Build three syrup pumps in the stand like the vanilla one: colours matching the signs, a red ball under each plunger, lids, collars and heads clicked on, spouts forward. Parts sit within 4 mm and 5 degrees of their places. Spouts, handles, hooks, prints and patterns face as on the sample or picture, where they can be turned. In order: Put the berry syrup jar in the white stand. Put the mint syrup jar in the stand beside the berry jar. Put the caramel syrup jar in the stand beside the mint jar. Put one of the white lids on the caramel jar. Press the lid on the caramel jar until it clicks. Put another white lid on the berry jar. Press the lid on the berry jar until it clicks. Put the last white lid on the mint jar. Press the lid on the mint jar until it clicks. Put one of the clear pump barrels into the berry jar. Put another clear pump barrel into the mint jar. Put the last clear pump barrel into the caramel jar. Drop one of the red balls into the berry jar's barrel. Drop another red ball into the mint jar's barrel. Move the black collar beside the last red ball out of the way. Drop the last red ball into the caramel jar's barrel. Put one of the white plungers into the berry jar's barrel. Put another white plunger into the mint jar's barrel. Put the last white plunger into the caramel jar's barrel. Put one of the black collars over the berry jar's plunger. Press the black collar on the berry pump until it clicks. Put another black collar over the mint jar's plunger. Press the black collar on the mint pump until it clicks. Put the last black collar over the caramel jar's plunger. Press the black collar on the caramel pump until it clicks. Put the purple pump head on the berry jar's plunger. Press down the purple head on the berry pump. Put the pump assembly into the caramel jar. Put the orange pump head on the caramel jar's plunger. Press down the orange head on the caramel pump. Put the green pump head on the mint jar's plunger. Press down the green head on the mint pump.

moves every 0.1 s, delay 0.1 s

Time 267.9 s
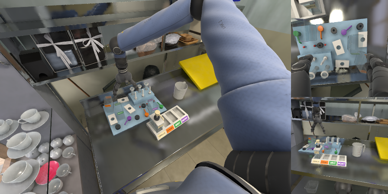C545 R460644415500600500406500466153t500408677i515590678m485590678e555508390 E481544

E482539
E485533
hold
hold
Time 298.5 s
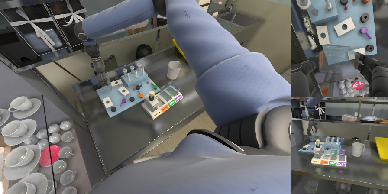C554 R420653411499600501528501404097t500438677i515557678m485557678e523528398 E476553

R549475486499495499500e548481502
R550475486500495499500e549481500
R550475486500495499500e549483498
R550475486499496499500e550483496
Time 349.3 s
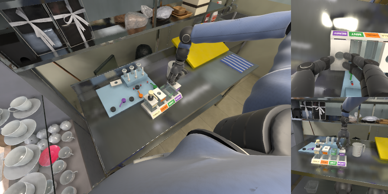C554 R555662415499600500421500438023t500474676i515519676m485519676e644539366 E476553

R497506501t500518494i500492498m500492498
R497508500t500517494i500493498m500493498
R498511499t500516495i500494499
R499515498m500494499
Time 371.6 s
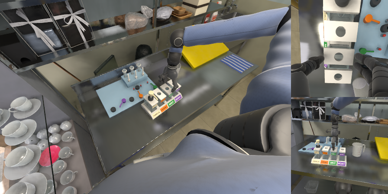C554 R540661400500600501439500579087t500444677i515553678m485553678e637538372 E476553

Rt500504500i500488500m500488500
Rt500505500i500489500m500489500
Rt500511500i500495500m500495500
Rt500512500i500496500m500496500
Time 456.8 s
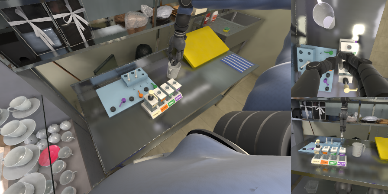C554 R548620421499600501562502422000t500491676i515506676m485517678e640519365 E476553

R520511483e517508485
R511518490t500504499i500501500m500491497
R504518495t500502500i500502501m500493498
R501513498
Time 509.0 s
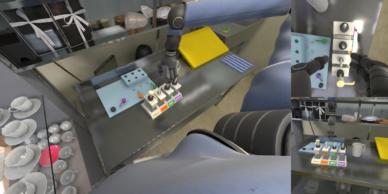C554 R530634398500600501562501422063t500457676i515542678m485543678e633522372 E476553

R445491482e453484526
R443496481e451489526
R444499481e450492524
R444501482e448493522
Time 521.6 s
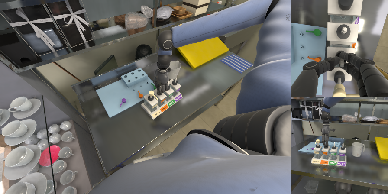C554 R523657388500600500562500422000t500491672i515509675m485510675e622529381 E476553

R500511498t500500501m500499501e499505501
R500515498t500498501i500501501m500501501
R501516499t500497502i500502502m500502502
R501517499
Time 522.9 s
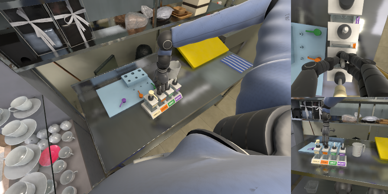C554 R523657389500600500562500422012t500482675i515515676m485516676e622529382 E476553

R498455496t500483501i500525501m500524501e507478491
R494455495t500493500i500519500m500519500e501480494
R485464497i500514500m500514500e491484501
R474472499e480482508
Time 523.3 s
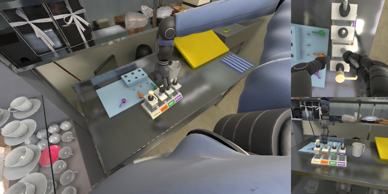C554 R522641388499600501562501422062t500459677i515545678m485544678e624522378 E476553

R461480501i500502500m500503500
R451487500i500498500m500499500
R446494500500499500500i500495500m500497500
R444499499i500493500m500495500e448494521
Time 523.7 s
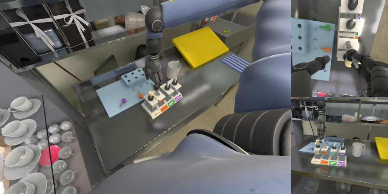C554 R505634388500600500562500422066t500460677i515549678m485548678e610514384 E476553

R444502499500499501500i500491500m500495499e447496519
R444506498500499501500i500489501m500496499e449500517
R446510499i500487500m500497498
R450514500500499502500i500486500m500498498
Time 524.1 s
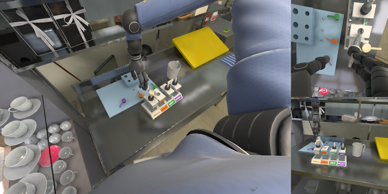C554 R483636388502600500564499423062t500460677i515547678m485541679e585511393 E476553

R455519500i500493500m500499499
R460524500i500500501m500500501
R465530499500499501500m500500501e465521510
R470534499i500503500e467522508
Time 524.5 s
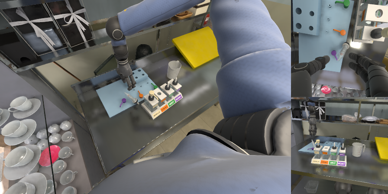C554 R465645388501600500565499424056t500460677i515537678m485540678e565516398 E476553

R475539499501499501500e471526507
R479545499501499501500e477532507
R486549500501499501500e481535506
R491551500
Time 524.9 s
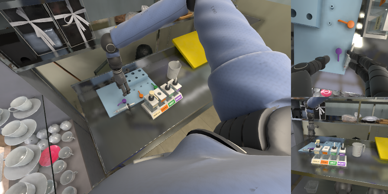C554 R455660388501600500566499425057t500460677i515539678m485539678e551526401 E476553

R495546499501499501500
R499537499
R501525499
R500514499
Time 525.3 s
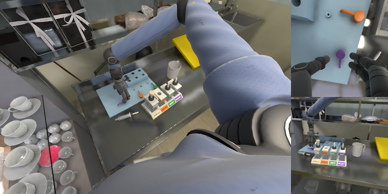C554 R453680388500600500567500426057t500460677i515539678m485539678e546539402 E476553

R499505499
hold
hold
hold
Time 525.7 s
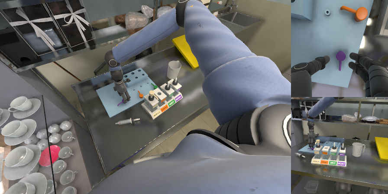C554 R453683388500600500567500425057t500460677i515539678m485539678e545542403 E476553

hold
hold
hold
hold
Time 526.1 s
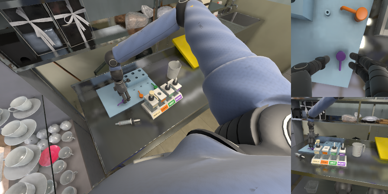C554 R453683388500600500567500426057t500460677i515539678m485539678e545542403 E476553

hold
hold
hold
hold
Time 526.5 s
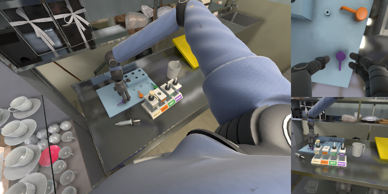C554 R453683388500600500567500426057t500460677i515539678m485539678e545542403 E476553

hold
R500505497500503500500t500504500i500496500m500496500
R501510496500506500500t500505500i500495500m500495500
R501515496500507500500t500505500i500495500m500495500e497513500
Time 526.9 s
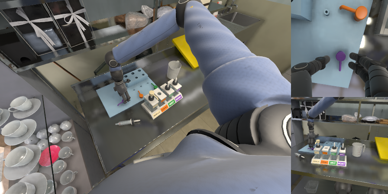C554 R453685388500600500565500424054t500461677i515538678m485538678e545543403 E476553

R500515498500505500500t500505500i500495500m500495500e496511500
R500513498t500505500i500495500m500495500
R500508499t500505500i500495500m500495500
R500505498t500505500i500495500m500495500
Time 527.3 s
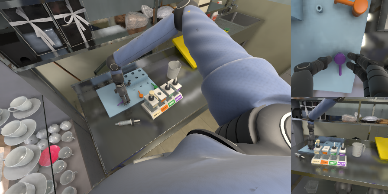C554 R453690387500600500560500420042t500468677i515532678m485532678e544547403 E476553

R500502499t500505500i500495500m500495500
Rt500505500i500495500m500495500
R500500499t500505500i500495500m500495500
Rt500500499i500495500m500495500
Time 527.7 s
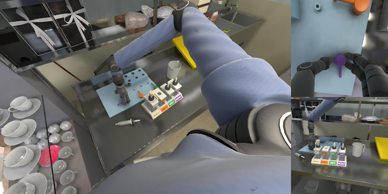C554 R453692387500600500560500420030t500473677i515526678m485526678e544548403 E476553

Rt500499500i500499500m500500499
Rt500504499i500499499m500498499
Rt500509498i500498499m500497499
Rt500510497i500496498m500494498
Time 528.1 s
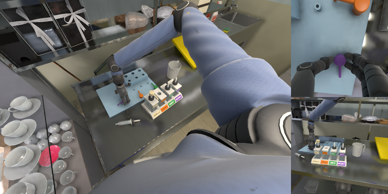C554 R453692387500600500560500420029t500474677i515525678m485525678e544548403 E476553

R499496499i500495499
R499492498
R500481498t500507498i500494499
R501469499
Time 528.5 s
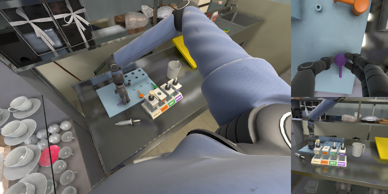C554 R453690387500600500560500420027t500475676i515525678m485525678e544547403 E476553

R502455500
R504447499e514466498
R508442500e516461496
R511443501500498499500
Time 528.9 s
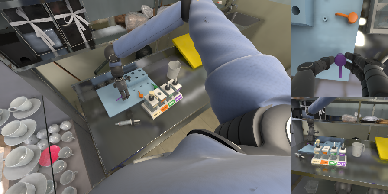C554 R455672388499600501560501420027t500475676i515524678m485525678e549537402 E476553

R516447502500493499500
R521450504500488499500
R526457505499484500500
R529462506499482500500e536474490
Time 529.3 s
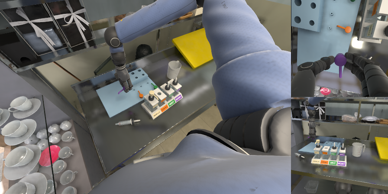C554 R462650390500600501569501428027t500475676i515524678m485525678e559522400 E476553

R534468507500481499500e538476489
R538473507500480499500e540481488
R542480508500480499500
R545484509500480499500
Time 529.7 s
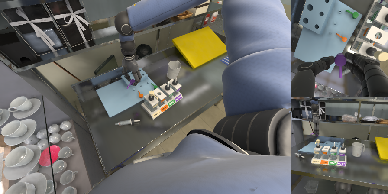C554 R477638393499600501587501450027t500475676i515524678m485525678e575512395 E476553

R547490509500480499500
R547492510500481499500e547500485
R547493510500481499500e546499483
R547492510500480499500e546500481
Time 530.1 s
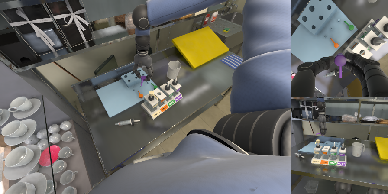C554 R496635398499600500597501476027t500475676i515524678m485525678e595510389 E476553

R547493509500480499500e546503480
R548493509500480499500e545505479
R548493509500480499500e545505477
R548493509500480499500e541508477
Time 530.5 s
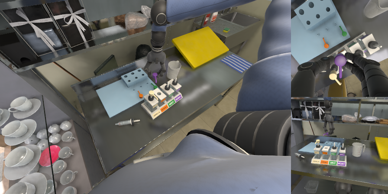C554 R516632403500600500600500505027t500475676i515524678m485525678e614511381 E476553

R547493510501480499500e541509476
R547494510501480499500e540511475
R547495510500480499500e538513475
R548498509500481499500e535514475
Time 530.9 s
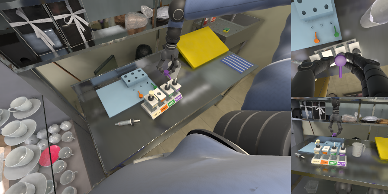C554 R534630407499600501595501530027t500475676i515524678m485525678e631514371 E476553

R544503509500483499500
R538510508500487499500
R526518505500492499500
R515522502
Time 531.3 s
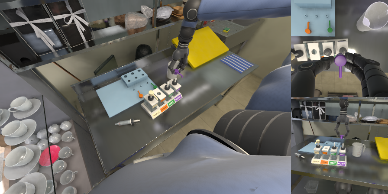C554 R553633412499600500585501553027t500475676i515524678m485525678e644520362 E476553

R505519500501499499500
R501513499
R499506498
R499501498
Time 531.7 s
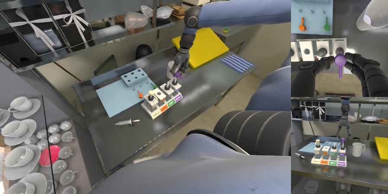C554 R556641412500600500584500555027t500475676i515524678m485525678e646524361 E476553

hold
hold
hold
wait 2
R499502499500499500500t500511497i500491497m500491498
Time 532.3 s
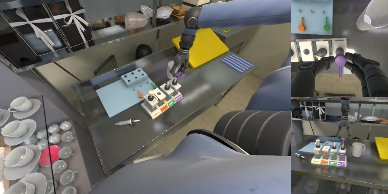C554 R556641412500600500584500555027t500475676i515524678m485525678e646524361 E476553

R499506499t500513496i500490496m500490497e499499501
R499508498500499500500i500489496e498501502
R499508498500499500500m500489497
R499509498
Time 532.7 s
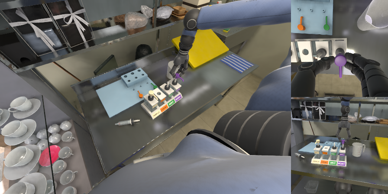C554 R556643413500600500583500556026t500476676i515524678m485525678e645524362 E476553

R500508499
R500506498
R499504498
R499503498
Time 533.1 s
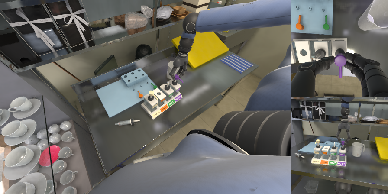C554 R556647413500600500583500556026t500476676i515524677m485525678e645525363 E476553

R499503499
hold
hold
hold
